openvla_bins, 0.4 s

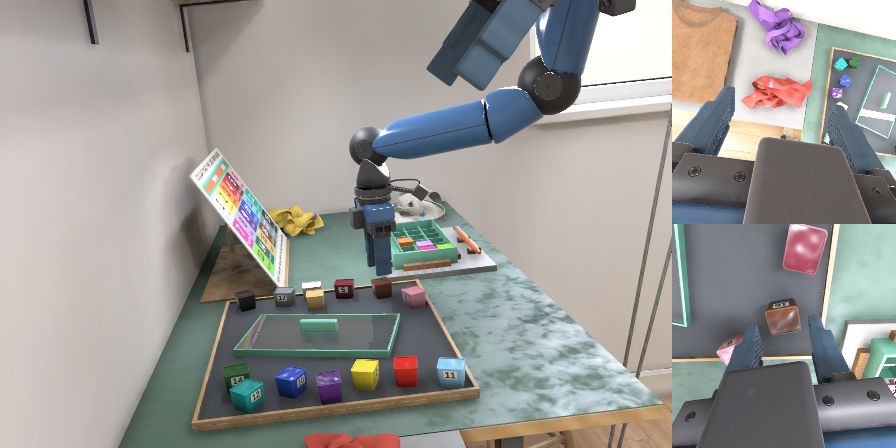R 82 76 1199, 9 96 26, -23 -23 95, 48. L 108 -136 552, -56 81 16, -7 -25 97, 94. Camera 457, -10 -96 -25

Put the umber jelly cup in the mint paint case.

131 145 133 128 128 128 130 128 128 128 128 128 128 255
